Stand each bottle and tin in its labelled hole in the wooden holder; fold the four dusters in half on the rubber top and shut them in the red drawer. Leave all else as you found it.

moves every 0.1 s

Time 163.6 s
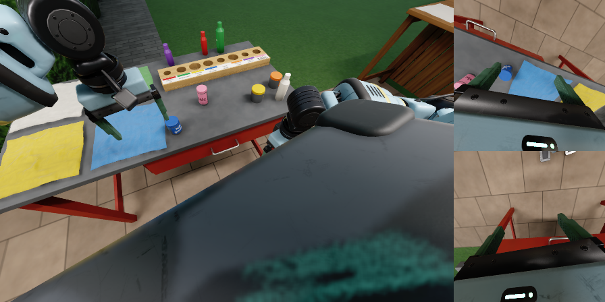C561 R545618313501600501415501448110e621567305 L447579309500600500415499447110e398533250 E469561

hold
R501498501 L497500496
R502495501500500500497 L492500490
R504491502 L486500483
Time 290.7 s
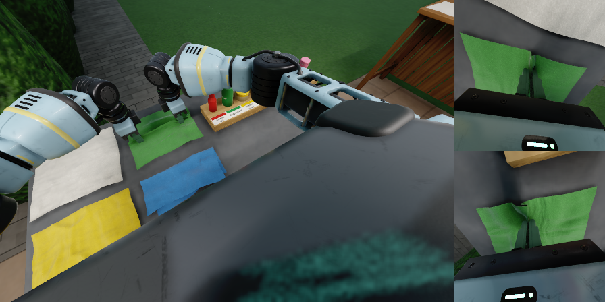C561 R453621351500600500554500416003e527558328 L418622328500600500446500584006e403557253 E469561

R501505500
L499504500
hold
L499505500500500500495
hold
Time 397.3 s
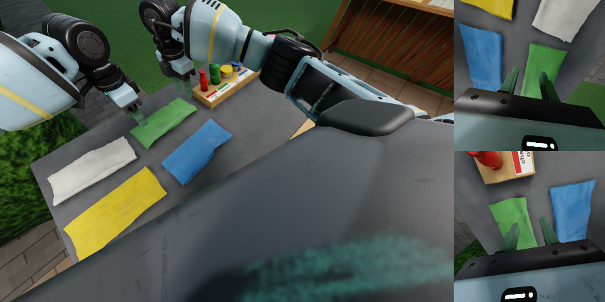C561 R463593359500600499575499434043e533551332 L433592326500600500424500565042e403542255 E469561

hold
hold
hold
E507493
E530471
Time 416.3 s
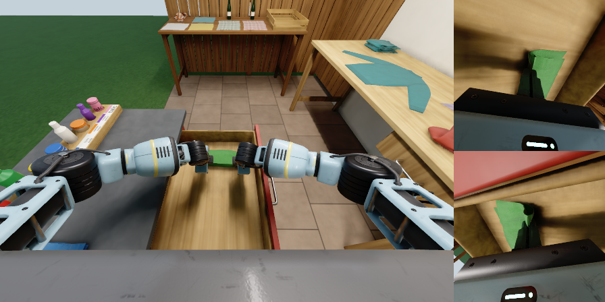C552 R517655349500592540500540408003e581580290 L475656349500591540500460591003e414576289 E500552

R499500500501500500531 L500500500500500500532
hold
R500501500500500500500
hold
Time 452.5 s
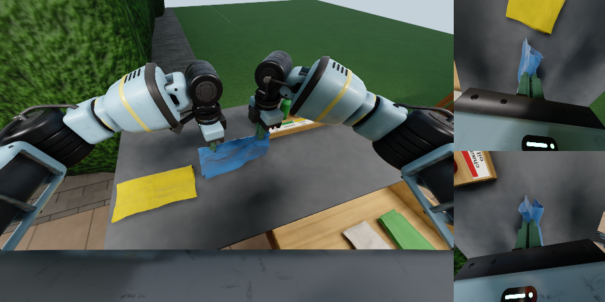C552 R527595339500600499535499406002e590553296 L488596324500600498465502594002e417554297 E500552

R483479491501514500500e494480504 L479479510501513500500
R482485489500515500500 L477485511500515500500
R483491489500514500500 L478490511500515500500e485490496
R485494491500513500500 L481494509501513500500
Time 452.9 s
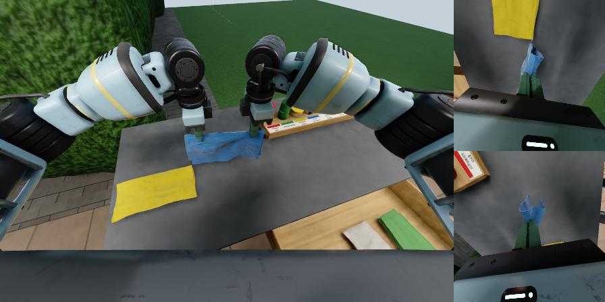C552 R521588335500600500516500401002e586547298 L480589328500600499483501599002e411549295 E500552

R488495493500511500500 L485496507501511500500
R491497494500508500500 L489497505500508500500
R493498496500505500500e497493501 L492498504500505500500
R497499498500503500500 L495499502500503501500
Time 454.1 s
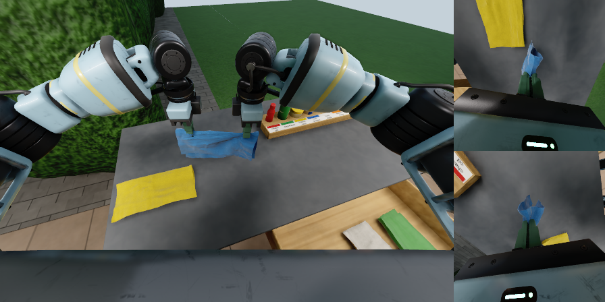C552 R515586331500600500500500400002e583545299 L473586331500600499499501600002e407547294 E500552

hold
hold
hold
hold
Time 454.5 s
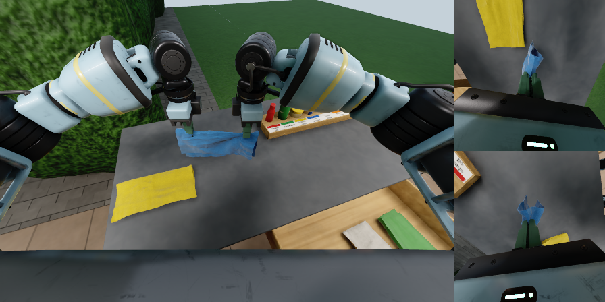C552 R515586331500600500500500400002e583545299 L473586331500600499499501600002e407547294 E500552

hold
B500500498
B500500492
B499501484
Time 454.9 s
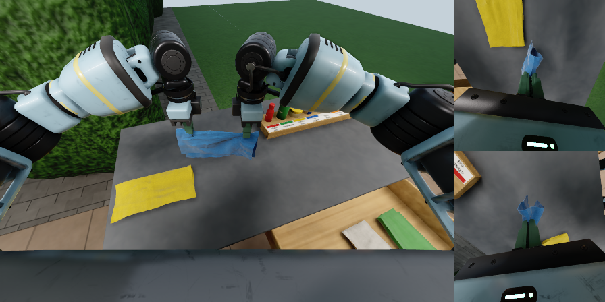C552 R515586331500600500500500400002e584545299 L473586331500600499499501600002e407547294 E500552

B498501476
B498501468
B498501460
B497501453
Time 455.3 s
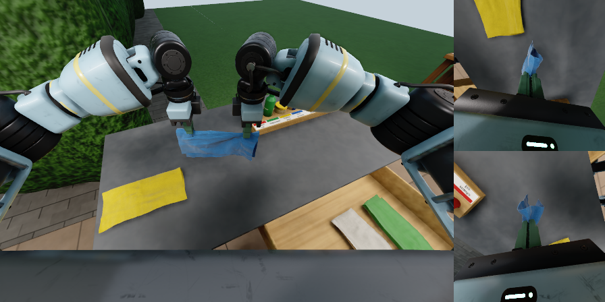C552 R515586331500600500500500400002e584545299 L473586331500600499499501600002e407547294 E500552

B497502447
B497502442
B496502436
B496502432
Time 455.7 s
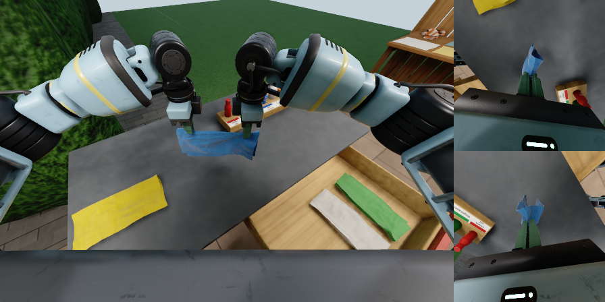C552 R515586331500600500500500400002e584545299 L473587331500600499499501600002e407547294 E500552

B496503427
B496503424
B495503422
B495503420
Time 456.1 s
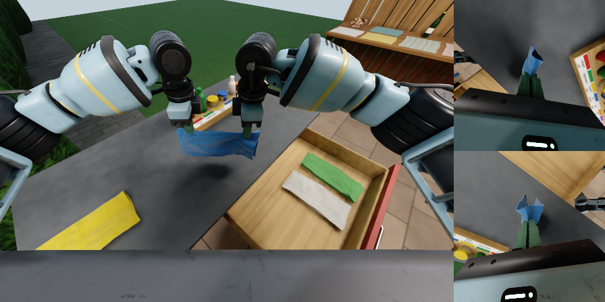C552 R515586331500600500500500400002e584545298 L473587331500600499499501600002e407547294 E500552

B496503419
B496503418
B495503420
B495503422
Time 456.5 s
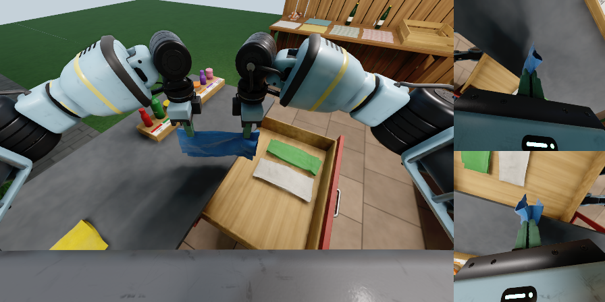C552 R515586331500600500500500400002e584545298 L473587331500600499499501600002e407547294 E500552

B496502422
B496502426
B496502430
B496503434
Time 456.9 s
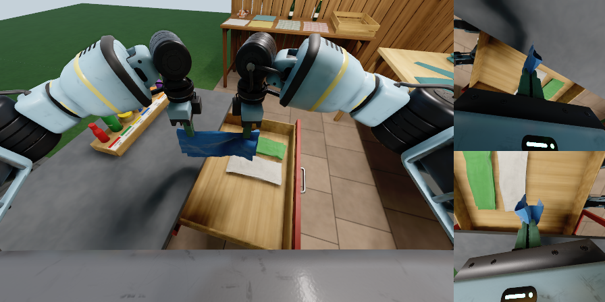C552 R515586331500600500500500400002e583545298 L473587331500600499499501600002e407547294 E500552

B496503439
B497502446
B498501451
B498501458
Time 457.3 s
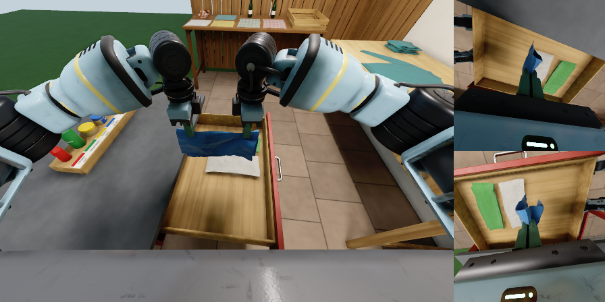C552 R515586331500600500500500400002e585545297 L473586331500600499499501600002e409547296 E500552

B498501466
B498501473
B499501481
B499500489
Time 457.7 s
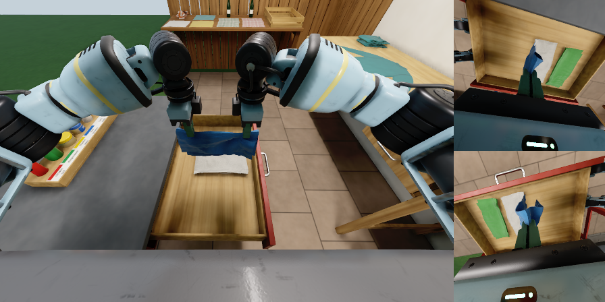C552 R515586331500600500500500400002e583545299 L473586331500600499499501600002e407547294 E500552

hold
hold
hold
hold
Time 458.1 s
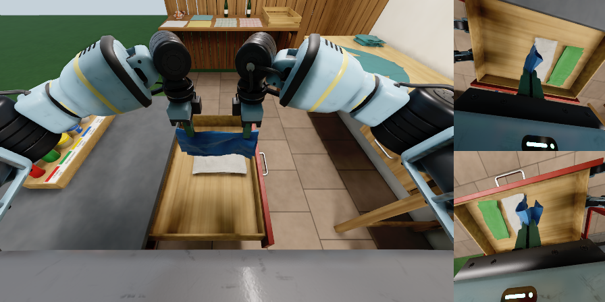C552 R515586331500600500500500400002e583545299 L473586331500600499499501600002e407547294 E500552

hold
R500500500
hold
L500500500
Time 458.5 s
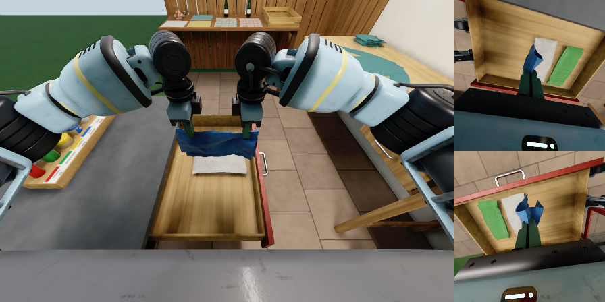C552 R515586331500600500500500400002e583545299 L473586331500600499499501600002e407547294 E500552

hold
hold
hold
hold
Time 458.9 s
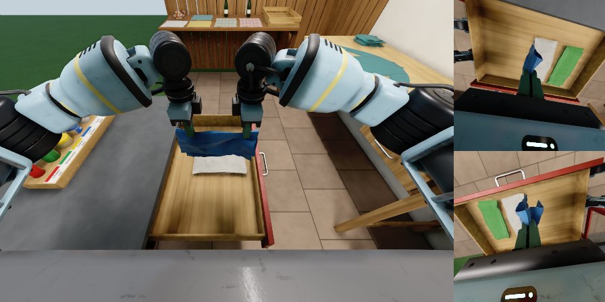C552 R515586331500600500500500400002e583545299 L473587331500600499499501600002e407547294 E500552

hold
hold
hold
hold
hold
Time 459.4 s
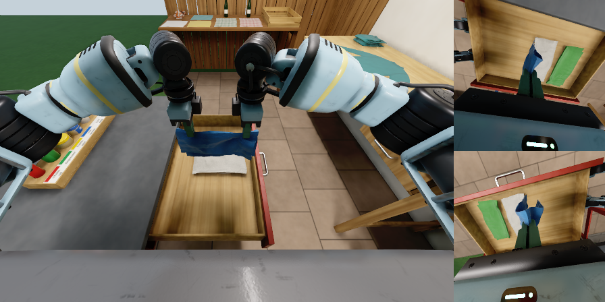C552 R515586331500600500500500400002e583545299 L473586331500600499499501600002e407547294 E500552

hold
hold
R500502496 L500502496
R500505492 L499505492e494497498
R499509487 L499509487e492495497
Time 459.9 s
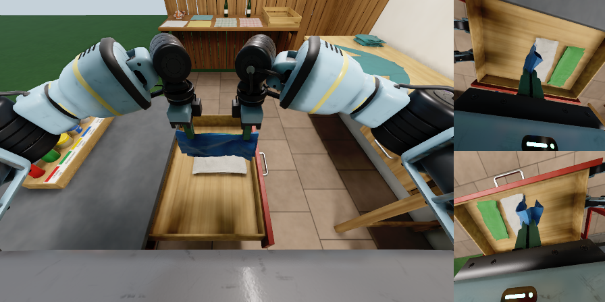C552 R515587330500600500500500400002e584546298 L473588329500600499499501600002e406547294 E500552

R499511483499500500500 L499511483499500500500e491499496
R499513480 L498513480e490504495
R499515478 L498514478
R499515478499500500500 L498514478499500500500
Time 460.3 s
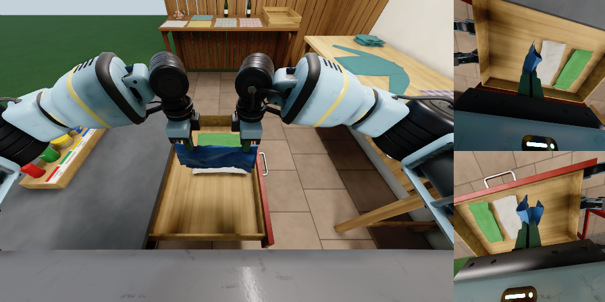C552 R514593321500600500500500400002e587549298 L472593321500600499499501600002e401548292 E500552

R499514478 L498515479
R499512481499500500500 L499513481499500500500
R497511483499499499500e497526497 L499511484
R498511485e490553492 L499511485
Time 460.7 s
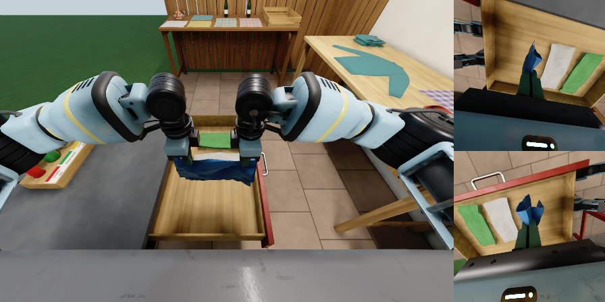C552 R513598313500600498501498400002e587556297 L472599312500600498499502600002e398552290 E500552

R499515484499500500500e489559487 L499515484499500500500
R499518483e491549485 L499518482
R499521484499500500500e494536487 L499521483499500500500
R499523487e498524489 L499522487
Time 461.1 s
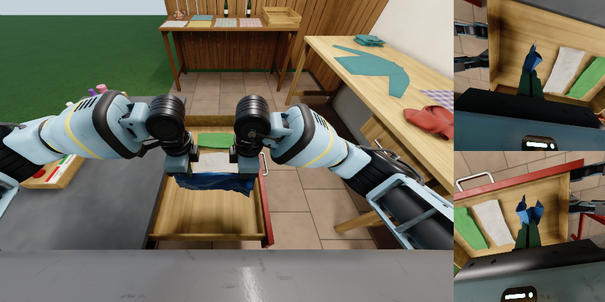C552 R513606305500600497501497400002e584578291 L471607305500600497499503600002e396556288 E500552

R499525491e502514492 L499524491
R499525495499500500500 L500525495499500500500
R500527497 L500527498
R500526500 L500527500
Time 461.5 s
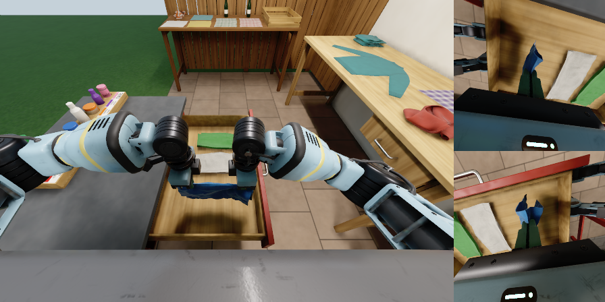C552 R513618303500600495501495400002e585584287 L471618302500600495499505600002e396562286 E500552

R500526501499500500500 L500526502499500500500
R500526503498500500500 L500526503498500500500
R500524507496500500500 L500525507496500500500
R500522511494500500500 L500523511495500500500
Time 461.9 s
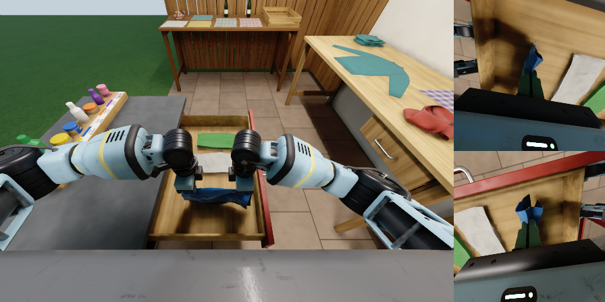C552 R513629304501600492501492400002e585588285 L471629304500600492499508600002e397568285 E500552

R499520514494500500500 L500520515494500499500
R500518517494500500500 L500518517493500499500
R500516519493500500500 L500516518494500500500
R499515519493500500500 L500516519494500500500
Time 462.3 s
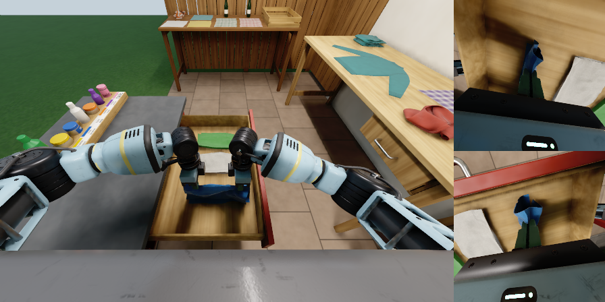C552 R513637312501598481501481402002e580588285 L471638311500598482499518598002e402572286 E500552

R499516519494500500500 L500516519494500500500
R500516519494500500500 L500516519494500500500
R500516519494500500500 L500517519494500500500
R499517519495501500500 L500518518494500500500
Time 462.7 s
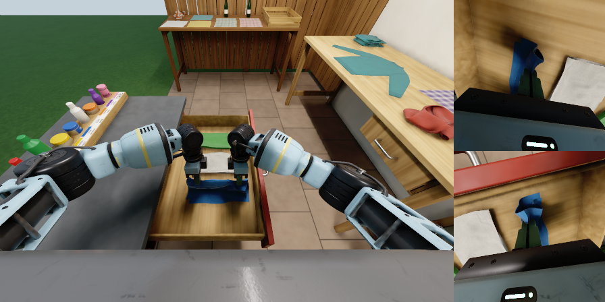C552 R512644320501596471502471404002e572587288 L471645319501596472499528596002e411575289 E500552

R499518518495501500500 L500518518494500500500
R500517517495500500500 L499517517494500500500
R500515515495500500500 L499515514495500500500
R500513512496500500500 L500513511497500500500
